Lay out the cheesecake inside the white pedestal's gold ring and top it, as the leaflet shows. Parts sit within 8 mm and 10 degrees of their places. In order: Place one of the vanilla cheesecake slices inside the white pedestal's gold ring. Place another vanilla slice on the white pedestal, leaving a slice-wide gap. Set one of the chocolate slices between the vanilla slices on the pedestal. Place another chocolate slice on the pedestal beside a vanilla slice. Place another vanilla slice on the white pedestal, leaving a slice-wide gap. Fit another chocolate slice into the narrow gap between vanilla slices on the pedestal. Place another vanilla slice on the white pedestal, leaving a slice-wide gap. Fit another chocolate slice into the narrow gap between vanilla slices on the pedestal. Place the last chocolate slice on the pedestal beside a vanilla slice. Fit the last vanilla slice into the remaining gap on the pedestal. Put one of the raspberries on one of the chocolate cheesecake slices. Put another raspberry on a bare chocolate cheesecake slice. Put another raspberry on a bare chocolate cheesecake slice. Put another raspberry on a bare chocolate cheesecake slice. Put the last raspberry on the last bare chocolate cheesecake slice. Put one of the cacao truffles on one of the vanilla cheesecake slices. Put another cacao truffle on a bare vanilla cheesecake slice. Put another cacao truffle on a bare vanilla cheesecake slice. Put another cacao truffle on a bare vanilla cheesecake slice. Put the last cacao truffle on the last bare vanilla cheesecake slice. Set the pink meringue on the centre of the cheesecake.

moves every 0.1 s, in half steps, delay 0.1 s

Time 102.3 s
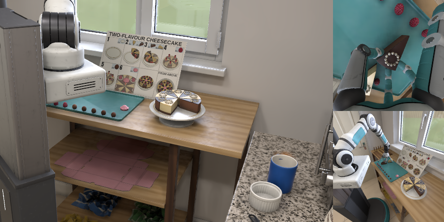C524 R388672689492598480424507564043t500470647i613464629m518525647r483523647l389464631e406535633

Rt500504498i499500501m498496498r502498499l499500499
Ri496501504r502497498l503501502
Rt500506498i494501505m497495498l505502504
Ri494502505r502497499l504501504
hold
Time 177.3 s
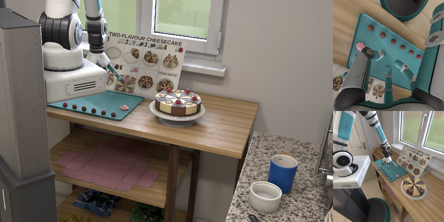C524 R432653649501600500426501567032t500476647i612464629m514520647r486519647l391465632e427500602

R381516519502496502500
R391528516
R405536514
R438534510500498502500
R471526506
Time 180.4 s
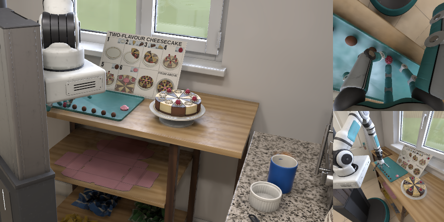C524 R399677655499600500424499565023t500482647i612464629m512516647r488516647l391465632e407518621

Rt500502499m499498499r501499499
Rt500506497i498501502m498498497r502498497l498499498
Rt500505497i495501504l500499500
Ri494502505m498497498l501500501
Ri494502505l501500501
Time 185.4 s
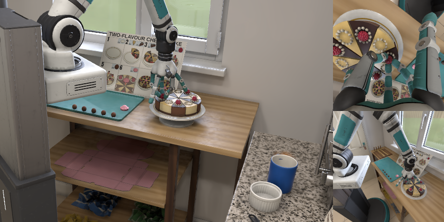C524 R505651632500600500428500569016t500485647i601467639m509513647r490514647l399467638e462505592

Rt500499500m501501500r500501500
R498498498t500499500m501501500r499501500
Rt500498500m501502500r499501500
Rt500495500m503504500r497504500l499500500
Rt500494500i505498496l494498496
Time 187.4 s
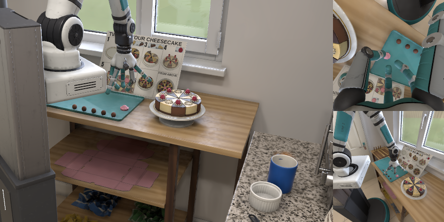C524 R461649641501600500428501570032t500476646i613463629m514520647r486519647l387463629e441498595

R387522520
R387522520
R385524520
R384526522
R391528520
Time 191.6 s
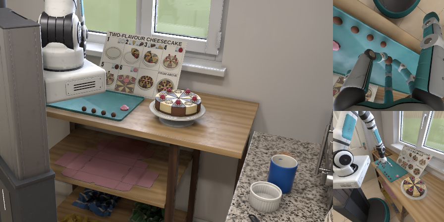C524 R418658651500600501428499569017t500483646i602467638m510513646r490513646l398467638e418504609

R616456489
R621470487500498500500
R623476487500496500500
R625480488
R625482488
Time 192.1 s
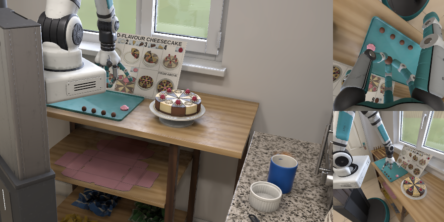C524 R449648648499600501426499568017t500483646i602467638m510513646r490513646l398467638e434498598

R625482488498498498500
R625482488
R627482486500498498500
R627484486500496498500
R621488487
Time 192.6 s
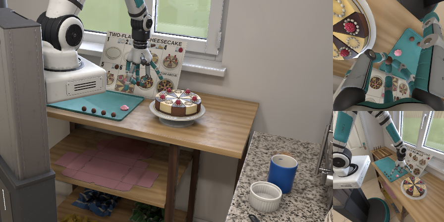C524 R486643645499600500425499566017t500483646i602467638m510513646r490513646l398467638e450500594

R612494488
R588500491
R553506493500498498500
R523508495
hold
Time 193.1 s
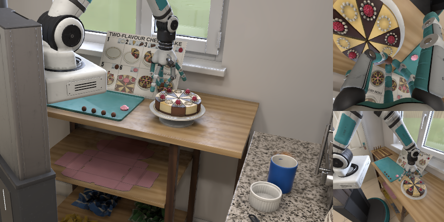C524 R505644643499600500424499565017t500483646i602467638m510513646r490513646l398467638e459504594

hold
hold
hold
hold
R500518498
R501536496500500498500
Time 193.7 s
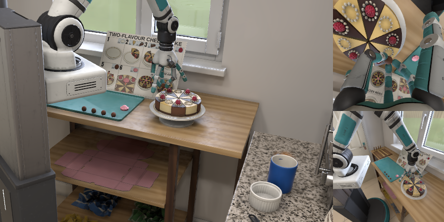C524 R505644643500600500424499565017t500483646i602467638m510513646r490513646l398467638e460504594

R501536496
R499522496
R498510498
hold
hold
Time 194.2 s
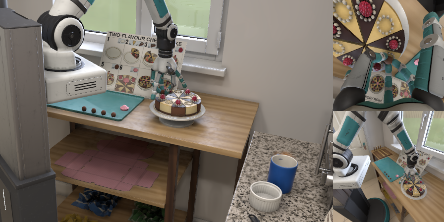C524 R505651643500600500424500565017t500483646i602467638m510513646r490513646l398467638e462508597

hold
Rt500501500m499499500r500499500
R501500496t500501500m500499500r500499500
Rt500499500m500501500r500501500
Rm501501500r500501500
Rt500498500r499501500
Rt500498500m501501500r499501500
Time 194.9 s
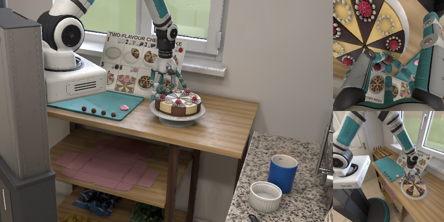C524 R505652643500600500424500565019t500482646i602467638m511514646r490514646l398467638e463508597

Rt500498500i502499499m502502500r498502500l498499499
Rt500498500i506498495m502503500r498503500l494498495
Rt500498500i507498494l492497494
Ri504499496l493497494
Ri503499497
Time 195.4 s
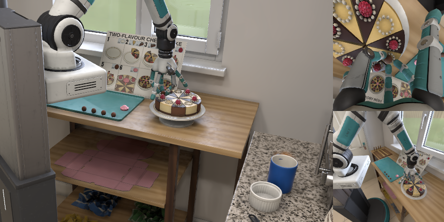C524 R505652643500600500424500565026t500479646i606466636m513517646r488517646l391465633e463508597

Ri504499497l497499498
hold
hold
R498480498t500497500i504499497m501502500r498502500l499500499
R490462497i504499496
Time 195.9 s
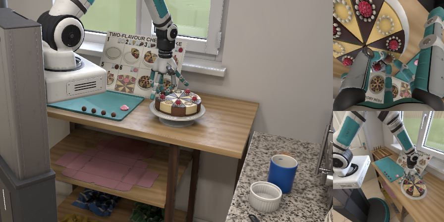C524 R505650643500600500424500565028t500478646i609465633m513517646r487518646l388464630e462507597

R458458499i504498496
R421470502500502500500
R395490503l498499498
R387506504500502500500
R385518503500504502500
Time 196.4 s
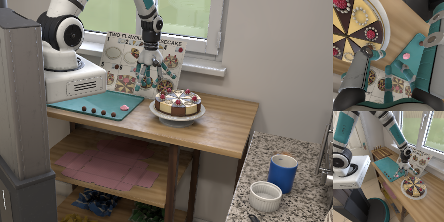C524 R488645644501600500425501566032t500476646i613463629m514519646r486519646l388464630e453501594

R385522503
R385524503500502502500
R383524503
R383526503502502500500
R385526503502504502500
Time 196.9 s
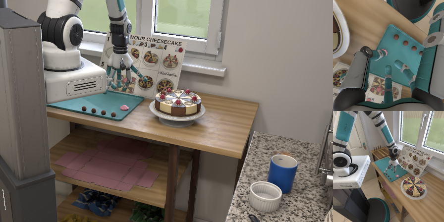C524 R457651646501600499426501567032t500476646i613463629m514519646r486519646l387463629e440499599

R385526503
R387528504500502502500
R395532503
R407532502502502502500
R437526502502502502500
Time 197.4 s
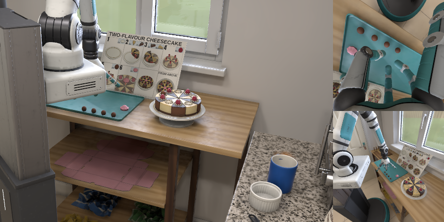C524 R425660647501600500428501569032t500476646i613463629m514519646r486519646l387463629e423503608

R470520500
R490512499
hold
hold
hold
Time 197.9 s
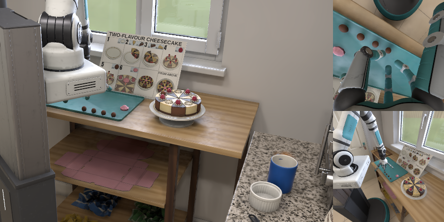C524 R420663647500600500428500570032t500476646i613463629m514519646r486519646l387463629e421505611

hold
R502522498
R502546498
R502554498
R502548500
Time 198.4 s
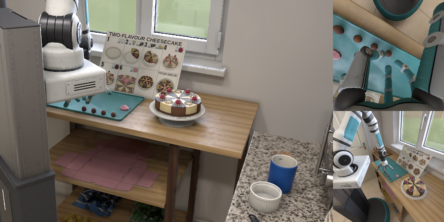C524 R421670647500600500428500570032t500476646i613463629m514519646r486519646l387463629e421509615

R501536496500502500500
R501522496
R500508498
R500502498
hold
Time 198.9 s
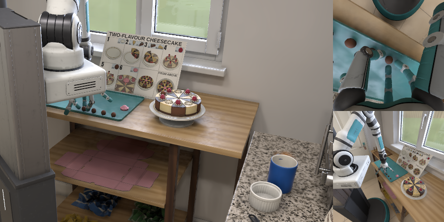C524 R421677647500600500429500570032t500476646i613463629m514519646r486519646l387463629e421516621

hold
Rm499499500r501499500
Rt500504500m497496500r503497500
Rt500507500m495494500r505494500
Rt500510500m494492500r506492500
Rt500510500m497496500r506492500
Rt500504501m497496500r503496500
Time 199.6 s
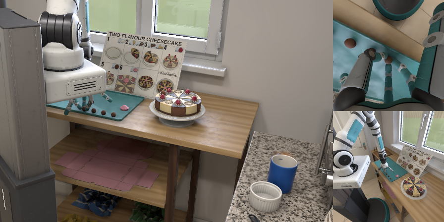C524 R421677647500600500429500570017t500483646i613463629m510513647r490514647l387463629e421516621

Rt500501499i499501501m498498499r501498499l501500500
Rt500502497i497501503m497496497r502497497l503501503
Rt500503497i495502504l504502504
Ri495502505m498497498r502498498l503501503
Rm499498499
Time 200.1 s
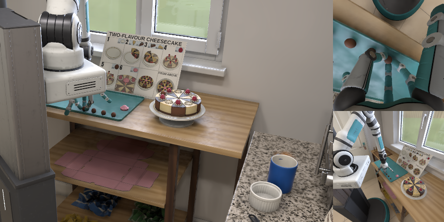C524 R421677647500600500429500570016t500483646i609464632m509512647r491512647l391464632e421516621

Ri495502504l502501502
Ri498501502
R500496498
R500480498i499500501
R502458496i500500499
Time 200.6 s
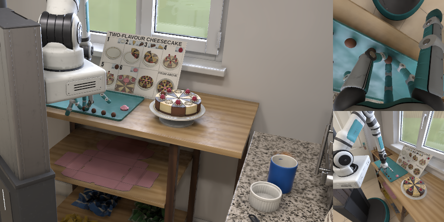C524 R421676647500600500429500570016t500483646i606466635m509512647r491513647l393465635e421516621

R511430495
R521408493
R546404488500502500500
R569414483500504500500
R591434479500506500500
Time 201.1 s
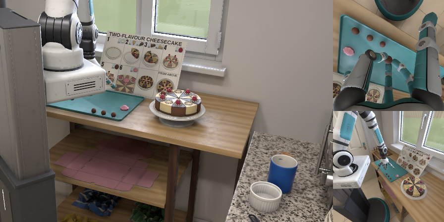C524 R428656646500600500430500571016t500483646i602467638m510512647r491513647l393466635e425502606

R604452477
R612472474498506498500
R614482472498506498500
R616488472500506498500
R618490473500506498500
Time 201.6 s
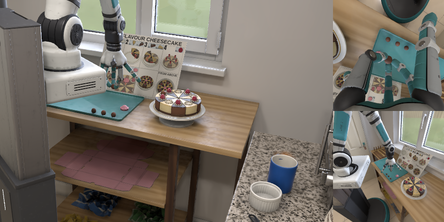C524 R456646640499600500433499574016t500483646i602467639m510512647r491513647l393466635e436495593

R618490473498506498500
R616490472498506498500
R616490472500506498500
R616492472500508498500
R616490472500508498500
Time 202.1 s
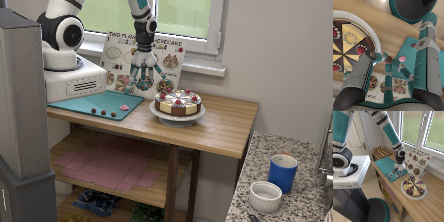C524 R490643632499600500438499579016t500483646i602467639m510512647r491513647l393466635e452498588

R616490472500506498500
R616492472498506500500
R616494472498506500500
R610498474500506498500
R596504474
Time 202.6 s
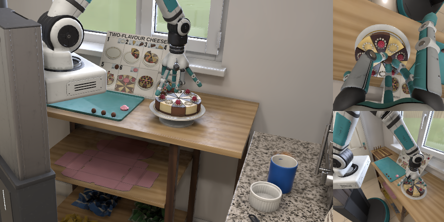C524 R519642627499600500442499582016t500483646i602467639m510512647r491513647l393466635e463502586

R567508482500504498500
R535510490
R513508496
Rm498498499r500498499l501500500
hold
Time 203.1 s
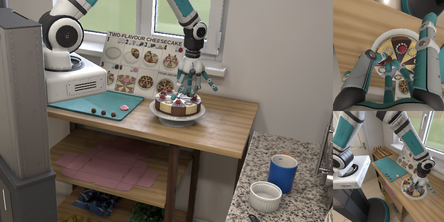C524 R531644624500600500444500583016t500483646i602467639m510512647r491513647l393466635e472508586

hold
R498498498l504501503
hold
hold
R498516498
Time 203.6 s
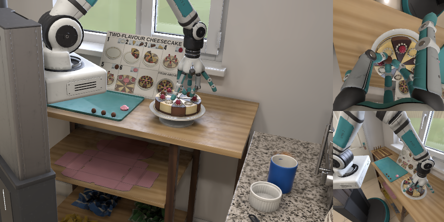C524 R531644624500600500444500583016t500483646i602467639m509513647r490513647l397467637e472508586

R500534498
R500536498
R500522498
R498510498r502498498
hold
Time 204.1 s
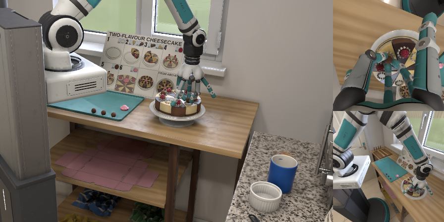C524 R531651624500600500444500583016t500483646i602467639m509513647r490513647l398467638e475511588

hold
hold
R501498496t500502499i502499498m499499499r501499500
R501500496t500499500i501500500m500499500r500500501
Rm500501500r500501500
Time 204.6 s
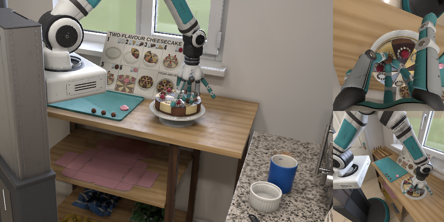C524 R531651624500600500444500583017t500483646i601468639m509513647r490513647l398467638e475511588

Rt500499500m501501500r499501499
Rt500499500r499501499
Rt500499500m501501500r499501500
Rt500496500i501499499m503504500r498503500l498499499
Rt500499500i506498495m502502500r499501501l494498495
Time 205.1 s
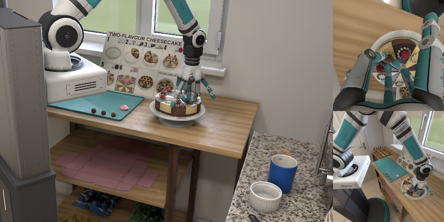C524 R531651624500600500444500583021t500481647i602467638m511515647r489515646l398467638e475511588

Rt500498500i508497493m502503500r498503501l492497493
R500496498t500497500i508497493m503503500r498504500l493498494
R498484498l492497493
R496468498i503499497l493498494
R469460502500498500500i502499498
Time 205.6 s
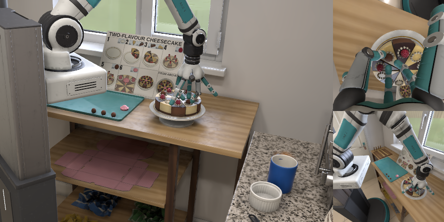C524 R531648624500600500444500583031t500477647i611464631m514519647r486519646l389464631e473510587

R430462511500494500500
R399476519500492500500
R382494523500492500500
R378508523500490500500
R380514523500490500500
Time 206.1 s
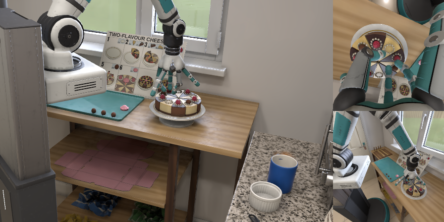C524 R509644628501600500440500580031t500476647i612463629m514519647r486519646l387463629e462502587

R380516521500490502500
R378518521500490502500
R378518521502490502500
R380516523502490502500
R380516521500490502500
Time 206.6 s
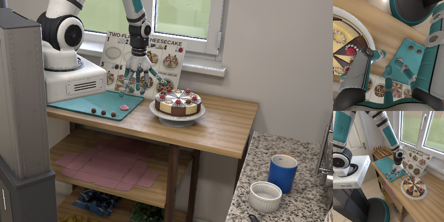C524 R473649635501600500432501573031t500476647i612463629m514519647r486519646l387463629e446498593

R380518521500490500500
R380522521502490500500
R380526521502490502500
R389532520502492502500
R401540518500492502500
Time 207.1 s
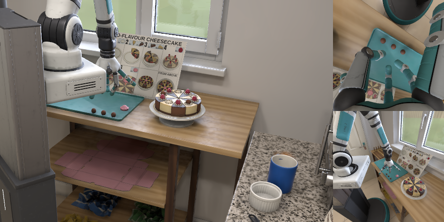C524 R442656642501600500426501567031t500476647i612463629m514519647r486519646l387463629e432500602

R430540513
R465532508502498502500
R488520500
hold
R500500498
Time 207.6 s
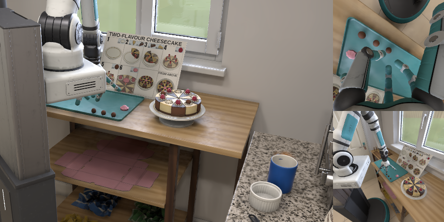C524 R432663643501600500424501565031t500476647i612463629m514519647r486519646l387463629e428504609

hold
hold
R500502498
R500522498500498500500
R502544498
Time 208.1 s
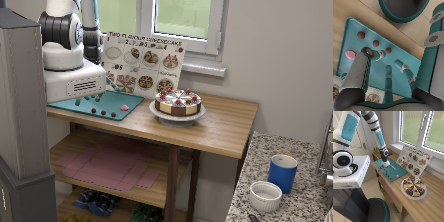C524 R432664644501600500424500565031t500476647i612463629m514519647r486519646l387463629e428505609

R502554498
R502548498500500502500
R500536498
R500522498
R500510498
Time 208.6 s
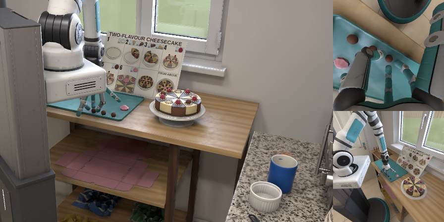C524 R432676644500600499424500564031t500476647i612463629m514519647r486519646l387463629e430514619

hold
hold
R499498496
Rt500502500m498498499r500499500
Rt500505500m496495499r502496500
Rt500508500m494493500r505493500
